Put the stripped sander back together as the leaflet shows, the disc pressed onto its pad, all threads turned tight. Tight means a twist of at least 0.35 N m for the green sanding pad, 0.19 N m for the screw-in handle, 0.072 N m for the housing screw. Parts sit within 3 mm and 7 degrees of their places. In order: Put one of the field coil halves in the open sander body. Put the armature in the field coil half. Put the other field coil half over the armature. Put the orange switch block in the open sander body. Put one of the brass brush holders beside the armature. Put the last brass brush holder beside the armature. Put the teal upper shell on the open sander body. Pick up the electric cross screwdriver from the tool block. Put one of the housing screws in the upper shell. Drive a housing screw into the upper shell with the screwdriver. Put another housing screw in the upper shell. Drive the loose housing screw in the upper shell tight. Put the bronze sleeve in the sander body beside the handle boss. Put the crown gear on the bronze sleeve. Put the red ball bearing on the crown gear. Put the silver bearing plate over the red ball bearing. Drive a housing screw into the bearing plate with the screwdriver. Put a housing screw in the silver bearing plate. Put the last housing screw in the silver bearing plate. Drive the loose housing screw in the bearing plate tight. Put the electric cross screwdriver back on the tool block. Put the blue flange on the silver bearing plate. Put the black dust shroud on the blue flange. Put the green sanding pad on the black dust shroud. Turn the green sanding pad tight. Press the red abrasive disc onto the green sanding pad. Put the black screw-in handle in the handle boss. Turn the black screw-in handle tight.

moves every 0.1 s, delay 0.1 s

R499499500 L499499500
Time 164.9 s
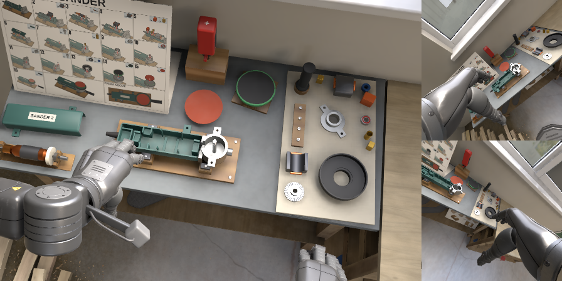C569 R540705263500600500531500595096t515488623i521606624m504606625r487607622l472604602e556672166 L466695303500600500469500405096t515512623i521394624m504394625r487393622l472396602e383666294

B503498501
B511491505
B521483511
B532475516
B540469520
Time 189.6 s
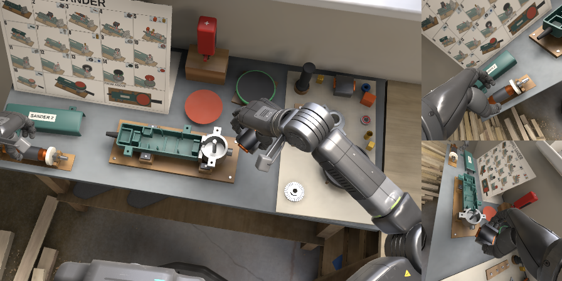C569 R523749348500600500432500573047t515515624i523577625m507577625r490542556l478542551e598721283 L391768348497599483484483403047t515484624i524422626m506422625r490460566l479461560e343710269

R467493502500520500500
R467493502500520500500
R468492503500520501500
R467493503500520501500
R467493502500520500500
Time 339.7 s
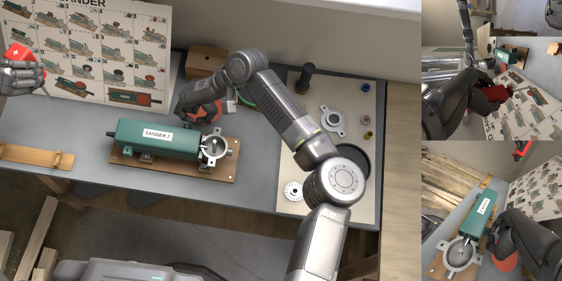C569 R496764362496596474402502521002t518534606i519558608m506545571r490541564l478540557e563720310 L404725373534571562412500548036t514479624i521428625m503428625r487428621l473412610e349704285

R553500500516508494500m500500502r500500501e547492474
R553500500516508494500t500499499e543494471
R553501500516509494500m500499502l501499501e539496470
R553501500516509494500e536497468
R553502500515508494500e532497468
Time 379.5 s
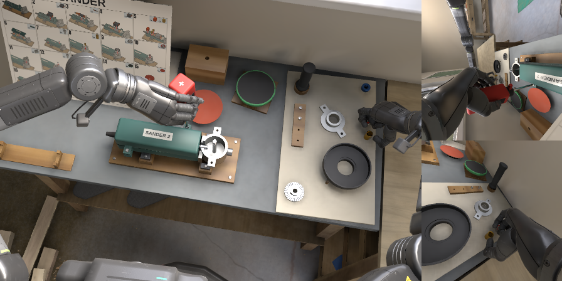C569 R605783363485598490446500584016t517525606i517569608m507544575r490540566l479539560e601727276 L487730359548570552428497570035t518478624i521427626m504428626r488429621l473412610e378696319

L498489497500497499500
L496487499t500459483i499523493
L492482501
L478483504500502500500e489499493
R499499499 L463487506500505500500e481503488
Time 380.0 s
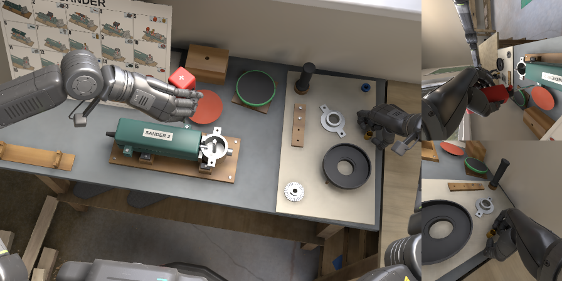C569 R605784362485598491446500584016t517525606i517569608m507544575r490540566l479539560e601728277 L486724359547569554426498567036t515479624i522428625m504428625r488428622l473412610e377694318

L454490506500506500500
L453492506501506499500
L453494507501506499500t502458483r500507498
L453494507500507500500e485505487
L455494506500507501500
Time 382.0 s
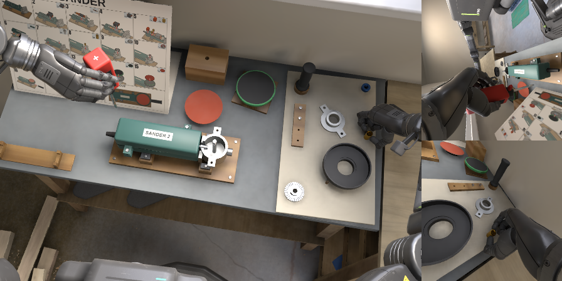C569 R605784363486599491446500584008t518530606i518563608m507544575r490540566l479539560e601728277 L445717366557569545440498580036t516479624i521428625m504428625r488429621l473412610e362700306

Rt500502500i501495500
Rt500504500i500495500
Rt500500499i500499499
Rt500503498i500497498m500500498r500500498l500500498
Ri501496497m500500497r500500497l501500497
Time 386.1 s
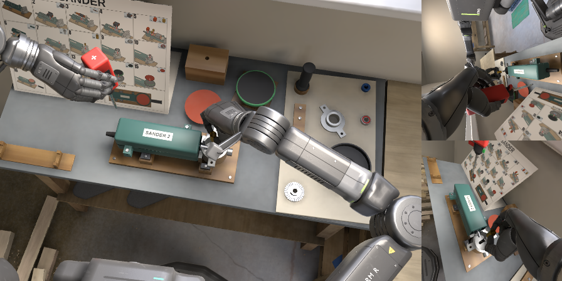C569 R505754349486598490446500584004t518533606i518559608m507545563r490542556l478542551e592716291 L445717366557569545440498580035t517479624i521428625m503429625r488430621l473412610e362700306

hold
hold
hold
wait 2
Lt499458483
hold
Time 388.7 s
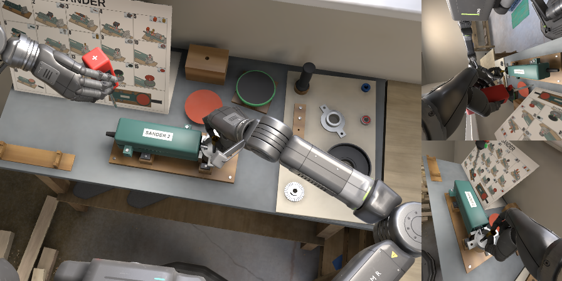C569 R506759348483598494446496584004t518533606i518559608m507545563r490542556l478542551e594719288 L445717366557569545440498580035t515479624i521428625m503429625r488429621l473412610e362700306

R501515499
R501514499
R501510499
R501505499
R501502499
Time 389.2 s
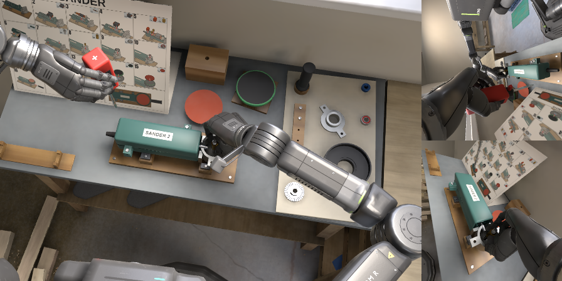C569 R506767348483598494446496584004t518533606i518559608m507545563r490542556l478542551e594723288 L445717366557569545440498580035t515479624i521428625m503429625r488429621l473412610e362700306

R501500499
hold
Lt502458483m501513495
hold
Rt500503498i501496498r500501500
Rt500501499i500499499r500501500
Rt500499500i500501500r500499500
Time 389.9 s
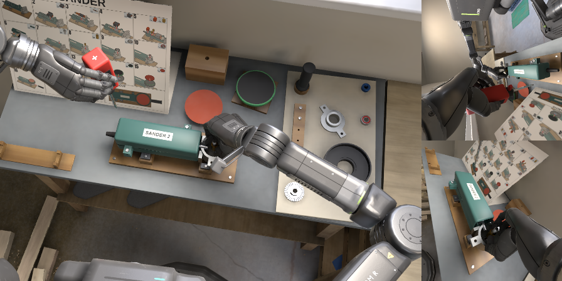C569 R506767348483598494446496584004t518533606i518559608m507545563r490542556l478542551e594723288 L445717366557569545440498580035t516479624i521428625m503429625r488429621l473412610e362700306

Rt500498500i500501500r500499500
Rt500497500i500502500
Rt500497500
Rt499495500i499506499m500500502r500500501l500499501
Rt499498500m500499505r500498503l500500503
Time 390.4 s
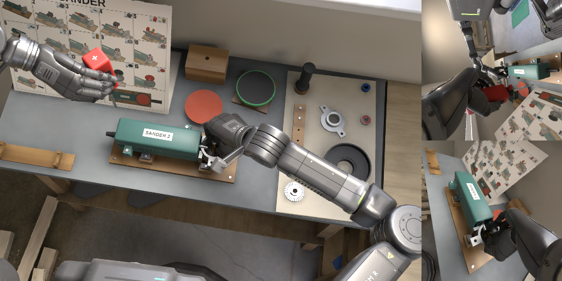C569 R506767348483598494446496584008t518530606i518561608m507545563r490542556l478542551e594723288 L445717366557569545440498580035t516479624i521428625m503429625r488429621l473412610e362700306

Rt500499500m500500506r500499506l501498505
Ri500501500m500500506l500499503
Rm500500505r500500503l501497504
Rm500499505r500500502l501499503
Rr500500502
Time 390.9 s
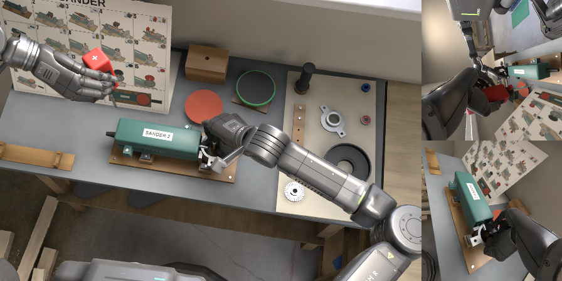C569 R506767348483598494446496584013t518528606i517566608m507544571r490540562l478540556e594723288 L445717366557569545440498580035t516479624i521428625m503429625r488429621l473412610e362700306

Rr500500502
R500498499r500500502l500500501
R501488498r500500502l500500501
R502477498l500500501
R509467495
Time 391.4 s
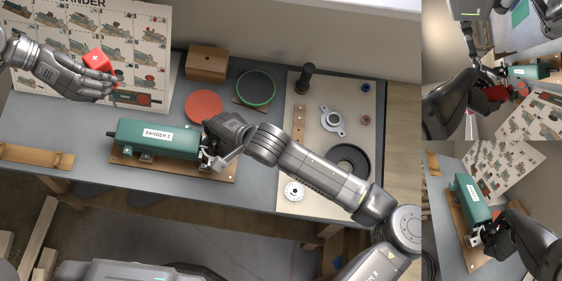C569 R506763348483598494446496584013t518528606i518566608m507543574r490540566l479539559e594721288 L445717366557569545440498580035t516479624i521428625m503429625r488429621l473412610e362700306

R518466490
R531480484500500499500e521485476
R541500480
R545515478499500499500
R544521478499500499500
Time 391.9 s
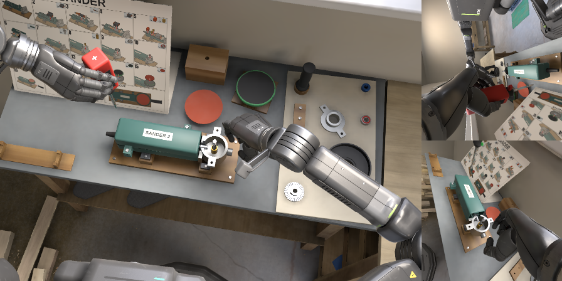C569 R521756342484599494446497584013t518528606i518566608m507543574r490540566l479539559e602716278 L445717366557569545440498580035t516479624i521428625m503429625r488429621l473412610e362700306

R543523479499500498500
R544524479
R543524479
R543523479500500499500
R539522481500500498500
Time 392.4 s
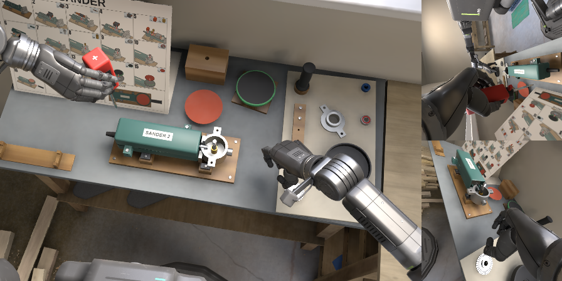C569 R544769331486599493446498584013t518528606i518566608m507543574r490540566l479539559e612718255 L445717366557569545440498580035t516479624i521428625m503429625r488429621l473412610e362700306

R533521484
R520519490
R507514495
R501508498
R500502500
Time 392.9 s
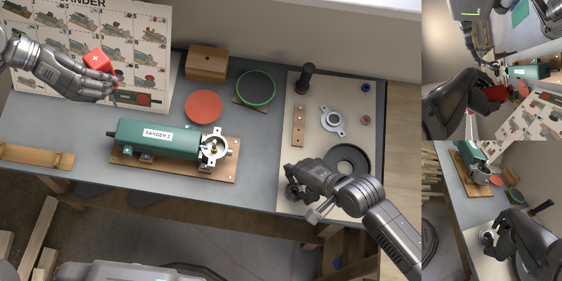C569 R555779325488599493446499584013t518528606i518566608m507543574r490540566l479539559e614718243 L445717366557569545440498580035t516479624i521428625m503429625r488429621l473412610e362700306

hold
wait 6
R499499499
hold
R499499499
hold
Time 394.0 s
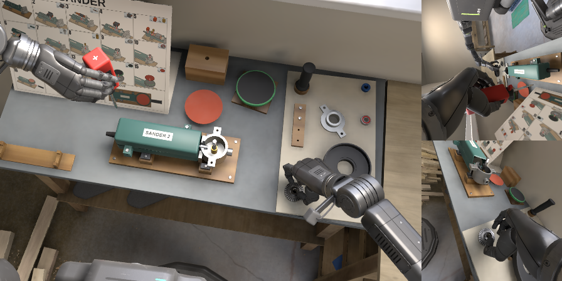C569 R555779326488599493446499584013t518528606i518566608m507543574r490540566l479539559e614718243 L445717366557569545440498580035t516479624i521428625m503429625r488429621l473412610e362700306

hold
Rt499497500i499503500
Rt499495500i499505500
hold
Ri500502500
R500500499
R500506499
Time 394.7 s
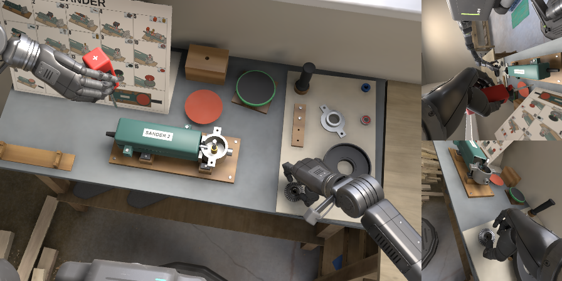C569 R555779326488599493446499584020t517523606i517571608m507543574r490540566l479539559e614718244 L445717366557569545440498580035t516479624i521428625m503429625r488429621l473412610e362700306

R500512499
R500514499
R500511499
R500506499
hold
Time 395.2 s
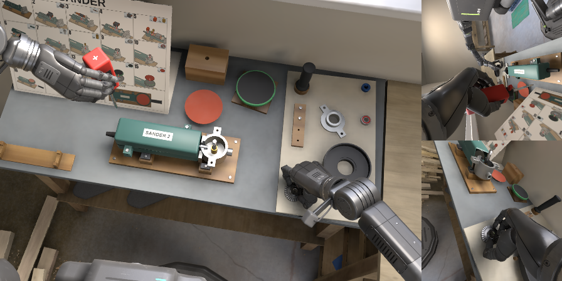C569 R555785325488599493446500584020t517523606i517571608m507543574r490540566l479539559e614720244 L445717366557569545440498580035t516479624i521428625m503429625r488429621l473412610e362700306

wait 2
Rt501505500i501495500
hold
Ri500495500
Ri500495500
Ri500495500
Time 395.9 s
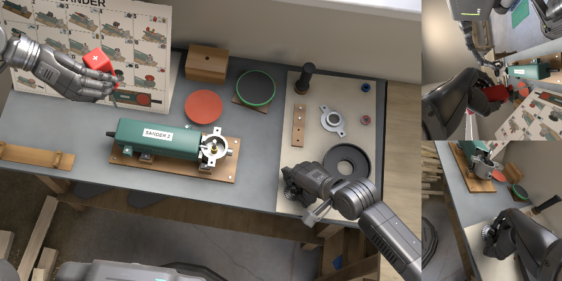C569 R555785325488599493446500584013t518527606i518566608m507543574r490540566l479539559e614720244 L445717366557569545440498580035t516479624i521428625m503429625r488429621l473412610e362700306

Rt500502500i500501500
Rt500503500i500502500
Rt499500500i500499500
Rt500502499i501494498m500500498r500500499l500500499
Rt500505498i501491497m500500497r500500497l501500497
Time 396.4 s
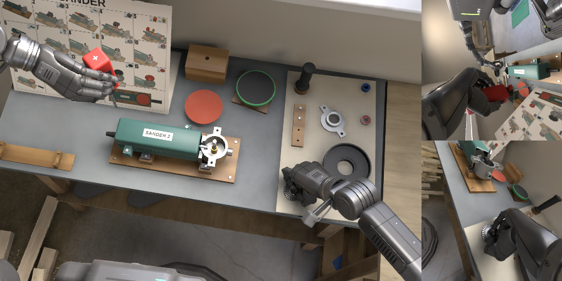C569 R555785326488599493446499584010t517529606i518564608m507543574r490540566l479539559e614720244 L445717366557569545440498580035t516479624i521428625m503429625r488429621l473412610e362700306

Rt501507498m500500497
Rt501507498i501493498m500500497r500500497
Ri501492497m500500497r500500497l501501497
Ri501493498m500500497
Rt500503498i501495498m500500497r500500497
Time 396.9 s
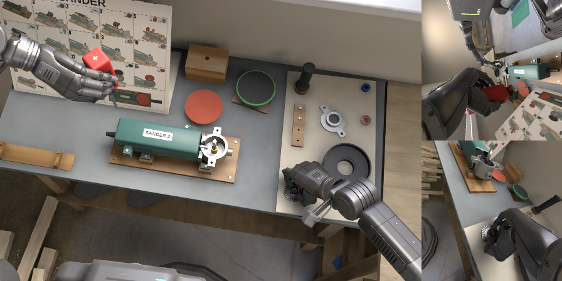C569 R555785326488599493446499584008t518530606i518562608m507544569r490540561l479539555e614720244 L445717366557569545440498580035t516479624i521428625m503429625r488429621l473412610e362700306

Rt500502499i501496499m500500497r500501497l500500498
Rm500500497
R499497500m500501498l500501499
R497491500t499503498i500495498r500501499l500501499
R489484504t499502498i500496498m500501499e499496509
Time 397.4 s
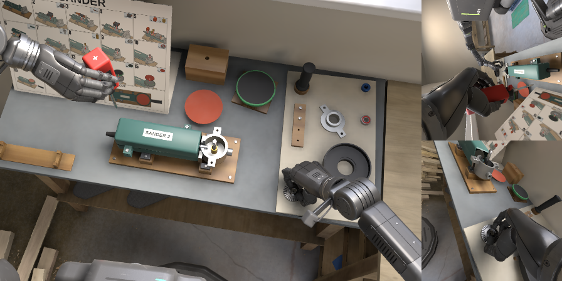C569 R555784326488599493446499584008t518530606i518563608m507544565r490541558l479541553e614719244 L445717366557569545440498580035t516479624i521428625m503429625r488429621l473412610e362700306

R478479509
R467475515i501495498
R461472518t500503498i501494497r499501499
R458470518t500504498i501493497m500500499l500501499
R457469518t500505498
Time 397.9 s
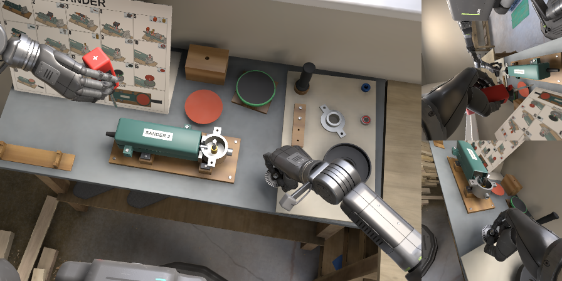C569 R541773333488599493446500584008t518531606i518563608m507545564r490542557l479541552e612720255 L445717366557569545440498580035t516479624i521428625m503429625r488429621l473412610e362700306

R458470519i502492496m500500499r500501499
R458470519t500506497i502491496e480491544
R458470518500500500500e476489544
R458470518m500500499r500500499
R461476517
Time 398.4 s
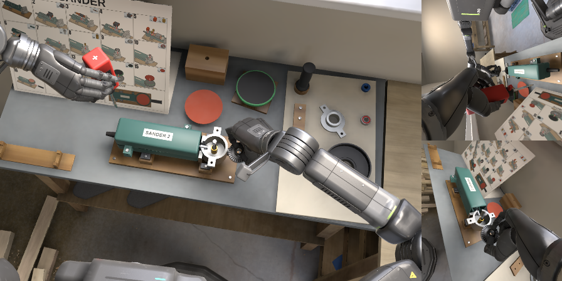C569 R516756344488599492446500584008t518530606i518562608m507545563r490543556l478542551e599716282 L445717366557569545440498580035t516479624i521428625m503429625r488429621l473412610e362700306

R466485515
R476497510
R489506504
R499510500
hold
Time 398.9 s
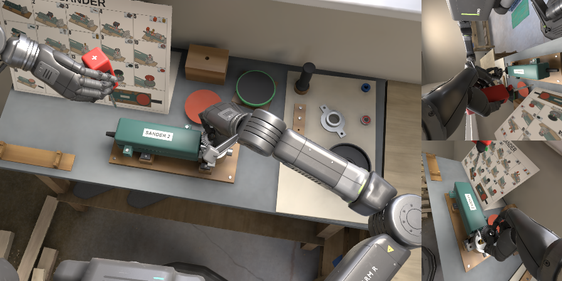C569 R505755349489599492446500584008t518530606i518562608m507545562r490543556l478542551e591716291 L445717366557569545440498580035t516479624i521428625m503429625r488429621l473412610e362700306

hold
hold
hold
hold
hold
hold
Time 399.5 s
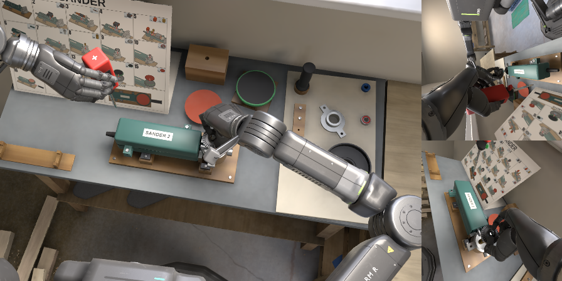C569 R505756349488599493446500584008t518530606i518562608m507545562r490543556l478542551e592717291 L445717366557569545440498580035t516479624i521428625m503429625r488429621l473412610e362700306

hold
hold
Lt503458482
R502499498
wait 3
R503499498501505500500
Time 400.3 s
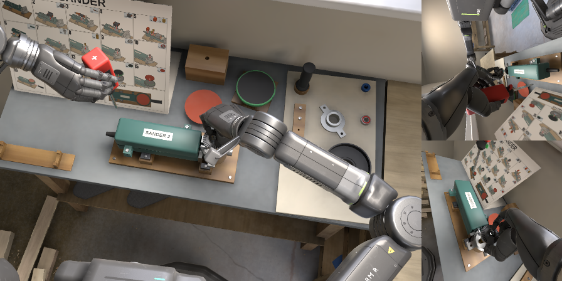C569 R505756349488599493446500584008t518530606i518562608m507545562r490543556l478542551e592717291 L445717366557569545440498580035t517479624i521428625m503429625r488429621l473412610e362700306

R505499497501508500500
R504500497501507500500
R502502499
R501503499
R500503499
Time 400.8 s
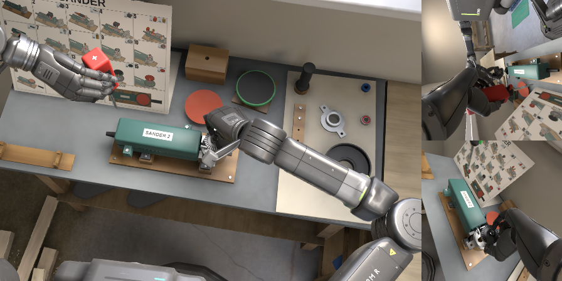C569 R507757348488599495454499589008t518530606i518562608m507545562r490543556l478542551e593718290 L445717366557569545440498580035t517479624i521428625m503429625r488429621l473412610e362700306

R500504499
R501506499
R501508498e500501500
R501511498
R501515499 Lt501458482
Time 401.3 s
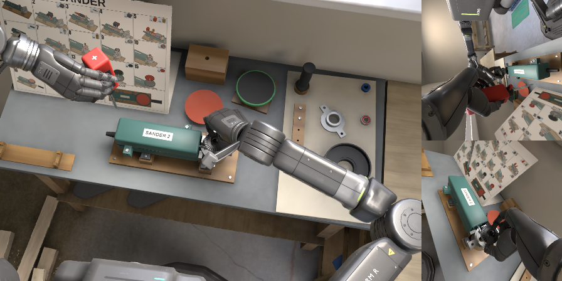C569 R507760348488599495454499589008t518531606i518562608m507545562r490543556l478542551e593719290 L445717366557569545440498580035t517479624i521428625m503429625r488429621l473412610e362700306

R501517499
R501512498
R501504498
hold
R501499499
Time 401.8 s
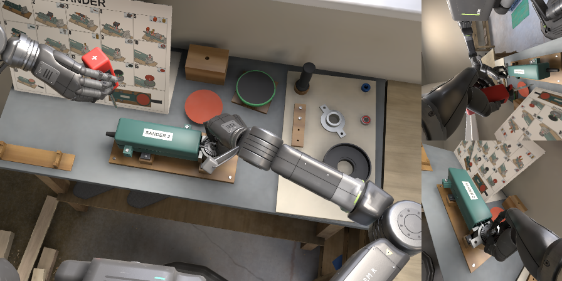C569 R507767348488599495454499589008t518531606i518562608m507545562r490543556l478542551e593722289 L445717366557569545440498580035t516479624i521428625m503429625r488429621l473412610e362700306

hold
hold
Rt501505498i501493497
Rt500502499i500498499
Rt500499500i500501500
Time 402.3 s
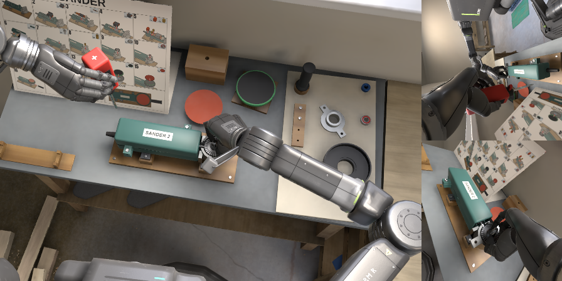C569 R507767348488599495454499589008t518531606i518562608m507545562r490543556l478542551e593722289 L445717366557569545440498580035t516479624i521428625m503429625r488429621l473412610e362700306

hold
Rt499497500i500502500
Ri500502500
Rt499494501i499506500m500500502r500499501l500499501
Rt499497500i499505499m500499506r500499502l500500503
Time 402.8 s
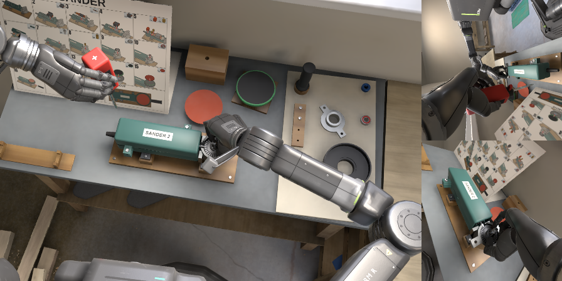C569 R507767348488599495454499589012t518528606i518565609m507545562r490543556l478542551e593722289 L445717366557569545440498580035t516479624i521428625m503429625r488429621l473412610e362700306

Ri499503499m500499508r500498506l500499504
Rm500499507r500499504l501497504
Rm499500506r500497504l501498505
Rr500498503 Lt500458483i499523494
Rr500499503
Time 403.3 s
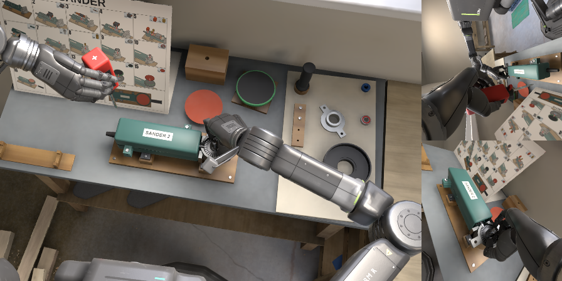C569 R507767348488599495454499589017t517525607i517569608m507543572r490540561l479539556e593722289 L445717366557569545440498580035t516479624i521428625m503429625r488429621l473412610e362700306

Rm500500501l500500502
R500498499
R500489498r500501501
R501479498r500501501
R501477499r500501501
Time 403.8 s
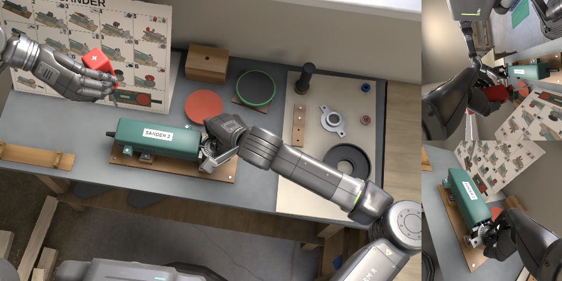C569 R506765348488599495454499589017t517525606i517569608m506543574r490539565l478539560e593721289 L445717366557569545440498580035t516479624i521428626m503428625r488429621l473412610e362700306

R500482499
R500490499r500500501
hold
hold
hold
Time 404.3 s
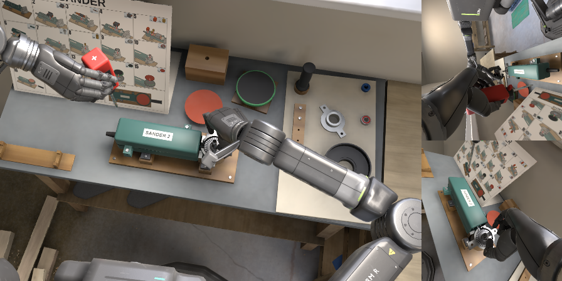C569 R507758348488599495454499589017t517525606i517569608m506543574r490540566l478539560e593718290 L445717366557569545440498580035t516479624i521428626m503428625r488429621l473412610e362700306

Rt500499501i500501502m500500501
Rt501494509i500508511m500501512
Rt501481517i501522517m499512533
Rt500470516i504531514m499541547
Rt500471508i506523506m500555539
Rt498481500i506510500m501550518
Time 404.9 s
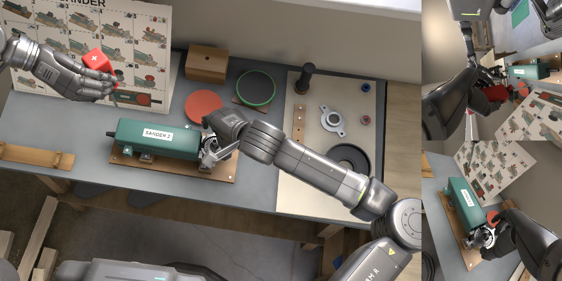C569 R507758348488599495454499589066t517501625i519598626m505566617r490540566l478539560e593718290 L445717366557569545440498580035t516479624i521428626m503428625r488429621l473412610e362700306

Rt498491498i504505499m501529503
Rm501512499
hold
R503495499t499505501i500496500m500494499
R508487500t500511501i500489500m500488499
